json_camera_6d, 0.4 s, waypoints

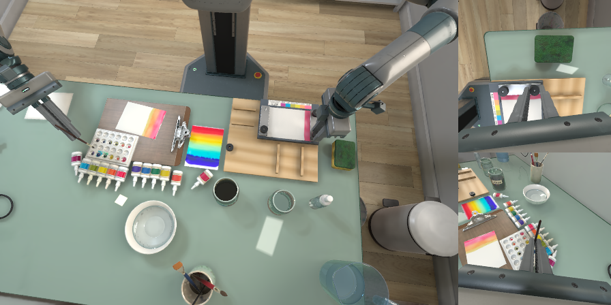R -450 -52 685, 43 74 52, -78 59 -19, 5. L 287 -62 771, 1 32 95, -1 95 -32, 25. Base. Camera 770, -1 -32 -95
{"right": {"position": [-0.450, -0.052, 0.685], "rotation": [0.451, 0.325, -0.831, -0.782, 0.592, -0.193], "gripper": 0.005}, "left": {"position": [0.287, -0.062, 0.771], "rotation": [1.000, 0.007, -0.011, -0.010, 0.949, -0.315], "gripper": 0.025}, "base": [0.000, 0.000, 0.000]}

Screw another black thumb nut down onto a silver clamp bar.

{"right": {"position": [-0.450, -0.052, 0.686], "rotation": [0.451, 0.325, -0.831, -0.783, 0.592, -0.193], "gripper": 0.000}, "left": {"position": [0.287, -0.063, 0.771], "rotation": [0.404, 0.868, -0.289, -0.915, 0.383, -0.126], "gripper": 0.019}, "base": [0.000, 0.000, 0.000]}
